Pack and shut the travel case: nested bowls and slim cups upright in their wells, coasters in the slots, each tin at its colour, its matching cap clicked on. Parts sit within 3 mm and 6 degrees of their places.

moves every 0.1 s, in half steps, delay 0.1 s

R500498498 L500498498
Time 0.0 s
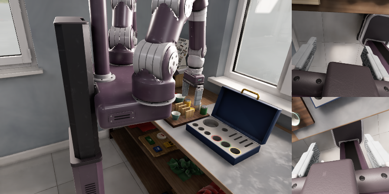C525 R553602462500600500535500406094e535483433 L477598562500600500535500406094e475480526

B500502504
B500506515
B499512530
B498518544
R494498502 L494500502 B497522556
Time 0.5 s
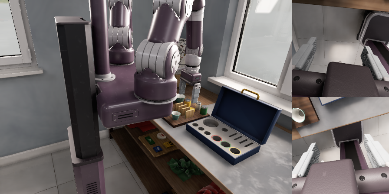C525 R549602470499600500541501409094e533483438 L467598565500600500541500409094e469481529

B497526565
B497528570
B496529572
B496528571
B497526566
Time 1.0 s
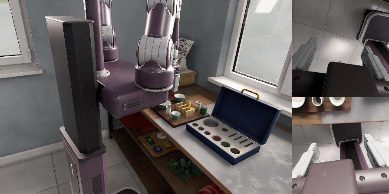C525 R527602500500600500563500422094e521483463 L424598571500600500563500422094e437480536

B497523557
B498519546
B499513533
B499507518
B500503509
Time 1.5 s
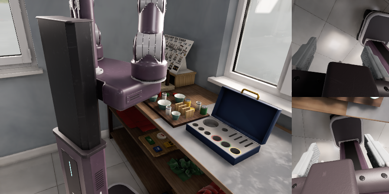C525 R507602517500600500575500434094e507482482 L393598569500600500575499434094e410480536

B504504514
B508509528
B511514543
B514518555
B516521564
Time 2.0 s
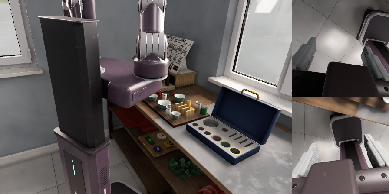C525 R499602527499600500582501442094e502483491 L380598567500600500582500442094e400481537

B518523570
B518523572
B517523571
B516521566
B515518558
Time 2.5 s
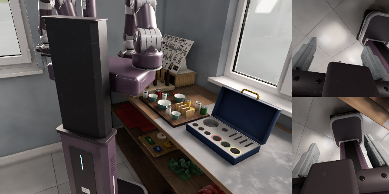C525 R472602550500600500594500465094e485483515 L347598558500600500594500466094e375480534

B512515547
B508511533
B504506518
hold
hold
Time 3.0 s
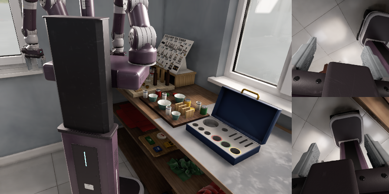C525 R456602559500600500598500478094e472482527 L331598550500600500598500478094e361480529

hold
hold
hold
hold
hold
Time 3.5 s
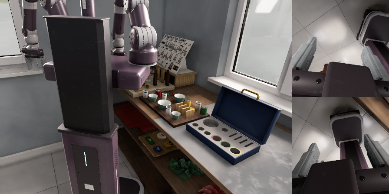C525 R457602559500600500598500478094e472483527 L331598550500600500598500478094e360480529

hold
R528498491
R558500485500502500500
R584500482500506500500
R601498478500510500500
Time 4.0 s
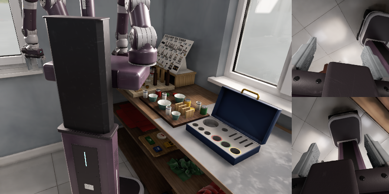C525 R465602557499600500597501477094e475481527 L331598550500600500598500478094e360480529

R609498474500512500500
R611500475500514498500
R611500473500514498500
R613498475500512498500
R613498475500512498500
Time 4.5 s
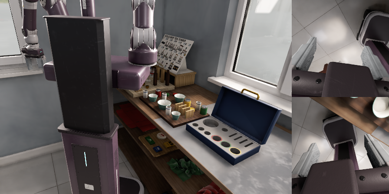C525 R494602551499600500594501466094e493478527 L331598550500600500598500478094e360480529

R613502475498512498500
R609516474498514498500
R603532476500514496500
R582548482500510496500
R560558485500508498500
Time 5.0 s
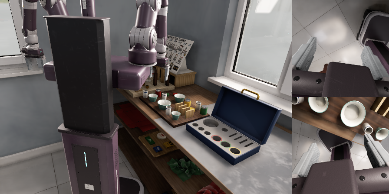C525 R522606545499600500589501455094e513480525 L332598550500600500598500478094e360481529

R542562491
R530562493
R520564494
R516566496
R510566498e525560535 Le502500500
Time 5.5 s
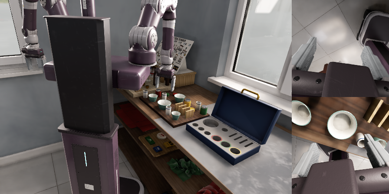C525 R531624543500600500588500453094e525495531 L332598550500600500598500478094e360481529

R508564498e523562533
R504562498e517558524
R502552498
R500528498
hold
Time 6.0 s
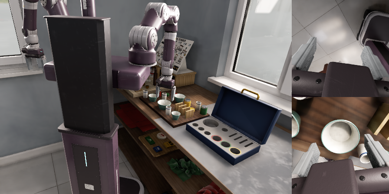C525 R532640542500600500588500453094e530511538 L332598550500600500598500478094e361481529

R500500498
hold
hold
R502506498
R500512496
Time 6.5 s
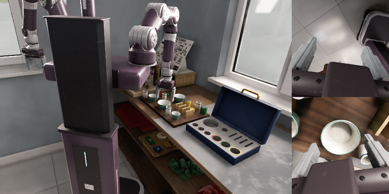C525 R532640542500600500588500453094e530512539 L332598550500600500598500478094e361481529

R500518496
R500520496
R500522498
R500522498
R502514498
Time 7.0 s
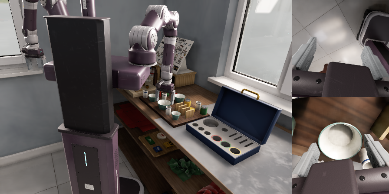C525 R532646542500600500588500453094e531517540 L332598550500600500598500478094e361481529

hold
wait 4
R500498498
hold
hold
R502498498500500500460
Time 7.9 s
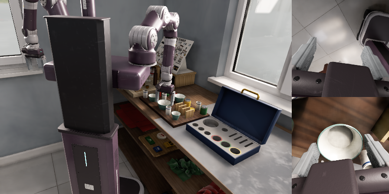C525 R532647542500600500588500453094e531519540 L332598550500600500598500478094e361481529

R502498498500500500460
R500498498500500500460
R500500498500500500490
R500494498500500500490
R502474496500500500490
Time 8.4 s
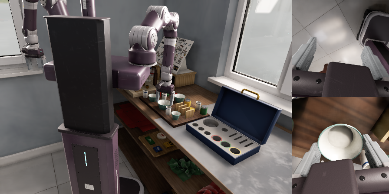C525 R532647542500600500588500453087e531519540 L332598550500600500598500478094e361481529

R504450494
R516430484500502500500
R533424471500506500500
R553444451500514502500
R569470438500520502500
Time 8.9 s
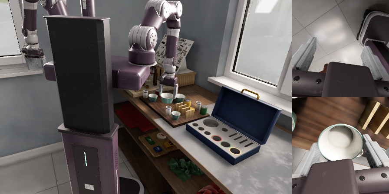C525 R537632538500600501587500450087e533506534 L331598550500600500598500478094e361481529

R580490434500522500500
R584498432498522500500
R584498432498522500500
R584496434500522500500
R584496434500522500500e542504425 Le498500500
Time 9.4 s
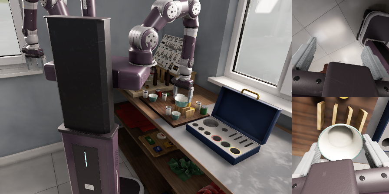C525 R557630520500600500575500434087e550502517 L332598550500600500598500478094e361481529

R584496432500522500500e534506423 Le498500500
R584496432500524498500
R582498430500524498500
R580502430498522500500
R578506434498520500500
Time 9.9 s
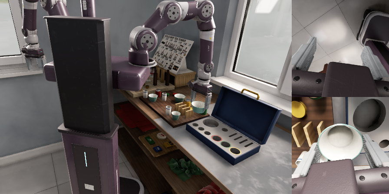C525 R579630502500600501559501419087e561504498 L332598550500600500598500478094e360481529

R565512441498516498500
R553518453
R535528469500504498500
R520534482
R508524494
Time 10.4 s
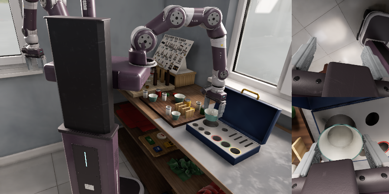C525 R593635490500600500551501414087e567511486 L332598550500600500598500478094e360481529

hold
hold
R498498498
hold
hold
R498518502
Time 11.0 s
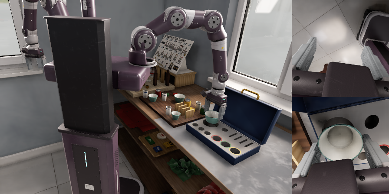C525 R593637489500600500551500414087e568514486 L332598550500600500598500478094e360481529

R496536504
R498540502498500500500
R498534502
R498530502
R498526500
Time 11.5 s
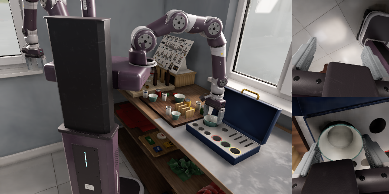C525 R593645490500600499551500414087e570521487 L332598550500600500598500478094e360481529

R500516498
hold
R500498500500500500500
R500498500
hold
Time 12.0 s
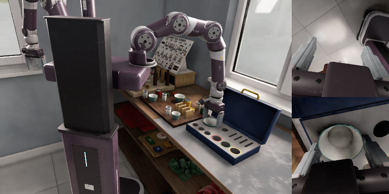C525 R593649490500600500551500414087e570525487 L332598550500600500598500478094e360481529

R500498500500500500510
hold
hold
hold
R500496500
R498474504
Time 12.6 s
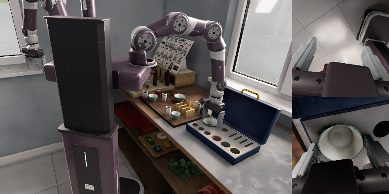C525 R593649490500600499551500414094e570525487 L332598550500600500598500478094e360481529

R494450512
R479444542
R468454573
R462470593
R458486601
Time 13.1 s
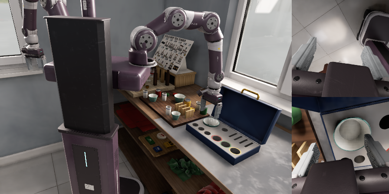C525 R589639499500600499551499414094e567515494 L332598550500600500598500478094e360481529

R458494603
R456498603502500500500
R458500603
R458500603502502500497
R456498603
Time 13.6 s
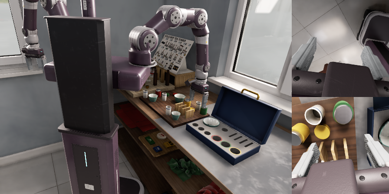C525 R579637526500600499551499414094e558513514 L332598550500600500598500478094e361481529

R456500601
R458500601
R458500601
R462502595
R466506581
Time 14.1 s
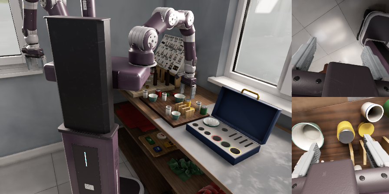C525 R567637554500600499550499413091e546517531 L332598550500600500598500478094e361481529

R475512561
R483516542
R491512522
R496504506
hold
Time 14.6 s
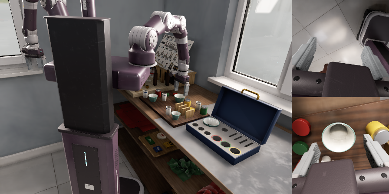C525 R561640569500600499550499413091e540523538 L332598550500600500598500478094e360481529

hold
R500512500
R498526500
R498530500
R500524500
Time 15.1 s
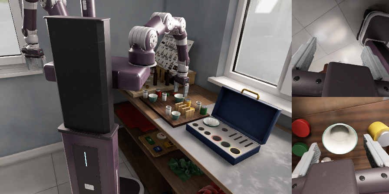C525 R561643569500600500550500413091e540526539 L332598550500600500598500478094e360481529

R500514498
hold
hold
hold
R500498498500500500460
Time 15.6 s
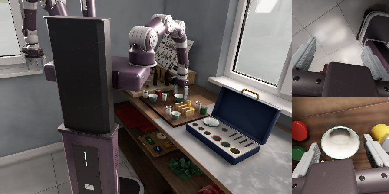C525 R561647569500600500550500413091e540529539 L332598550500600500598500478094e360481529

R500498498500500500460
R500500498500500500460
R500500498502500500490
R500494498502500500490
R500474498500500500490
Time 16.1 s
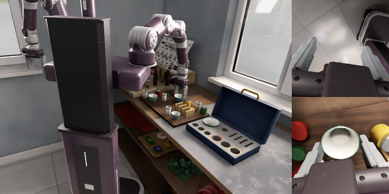C525 R561646569500600500550500413077e540529539 L332598550500600500598500478094e360481529

R502448496
R506424482
R513412464
R523420443
R532438421
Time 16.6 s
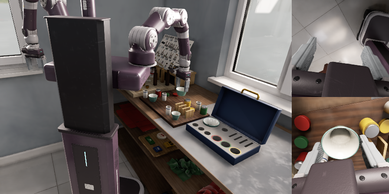C525 R563630565501600501550501414077e540514536 L332598550500600500598500478094e360481529

R538462407
R540482401
R540494399
R540498399
R542500397498500500500
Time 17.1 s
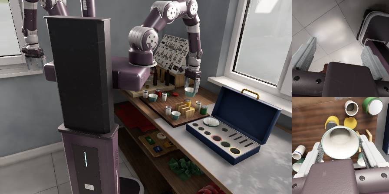C525 R573623540500600501550501414077e548502521 L332598550500600500598500478094e360481529

R540500395
R540498397
R542498397
R540502397
R540506399
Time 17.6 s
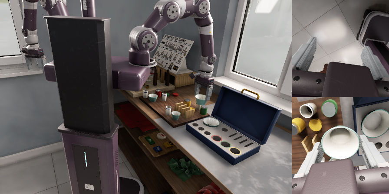C525 R584623513500600501550501414077e557501504 L332598550500600500598500478094e360481529

R536514407
R532524419498498500500
R525534439
R519544456
R511548474
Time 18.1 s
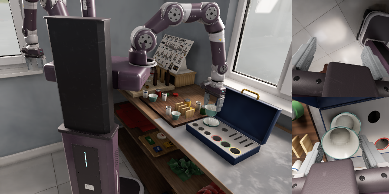C525 R592629492499600500551500414077e565506488 L332598550500600500598500478094e360481529

R504546488
R500528496
hold
hold
hold
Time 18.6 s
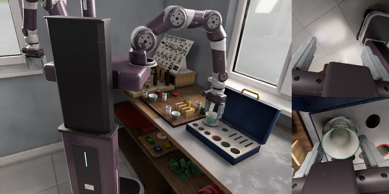C525 R593637490500600500551500414077e568514486 L332598550500600500598500478094e360481529

hold
hold
R500516500
R500532500
R500534500
R498528500
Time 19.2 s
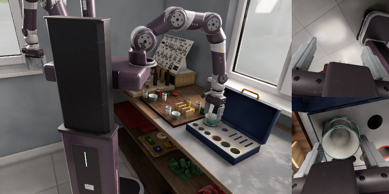C525 R593641490500600500551500414077e568517486 L332598550500600500598500478094e360481529

R500524500
R500520500
R498512500
hold
hold
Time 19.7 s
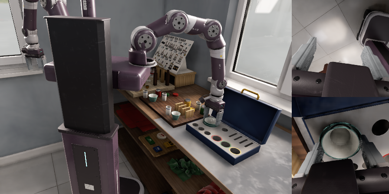C525 R593647490500600500551500414077e570523487 L332598550500600500598500478094e360481529

hold
hold
R500500498500502500510
R500500500500502500507
R498494500
R494474508
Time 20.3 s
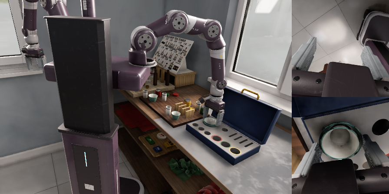C525 R593647490500600500550500414084e570524487 L332598550500600500598500478094e360481529

R488454518
R471454545
R452464573
R442480589
R438492593
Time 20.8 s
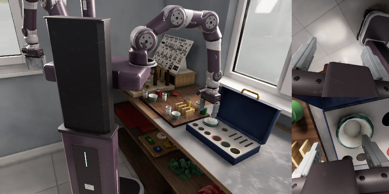C525 R587638500500600499550499414084e565514494 L332598550500600500598500478094e360481529

R438496593502500500500
R434498591502500500497
R430500588
R426500584
R422500582502502502500
